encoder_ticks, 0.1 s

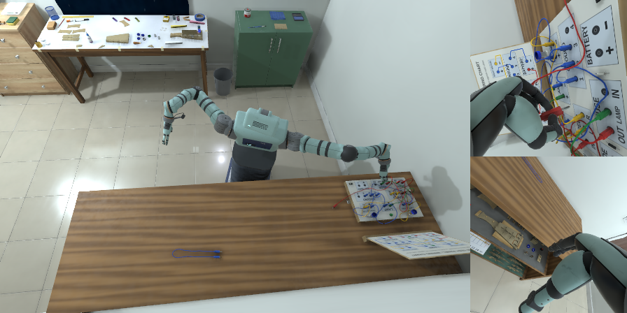R joints -62 56 99 122 132 -89 15, 244 -550 192, -1 -15 -99, 100 -1 -1, 81, tips 13 -10 103, 18 89 104, 3 90 105. L joints 140 84 97 74 78 90 -15, 190 828 144, 3 71 -71, -97 20 15, 2, tips 15 -27 90, 16 -45 92, 5 -38 53. Torso joints 118. Base. Camera 984 -34 1389, -50 -6 -86, -20 98 5
1347,2687,3171,3433,3549,1039,2216,81,13,-10,103,18,89,104,3,90,105,3644,3007,3153,2888,2932,3076,1879,2,15,-27,90,16,-45,92,5,-38,53,118,0,0,2048

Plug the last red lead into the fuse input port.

1346,2687,3171,3433,3548,1039,2216,81,13,-10,103,18,89,104,3,90,105,3663,3042,3198,2908,3012,3048,1847,0,18,-47,77,21,-25,74,5,-38,53,118,0,0,2048
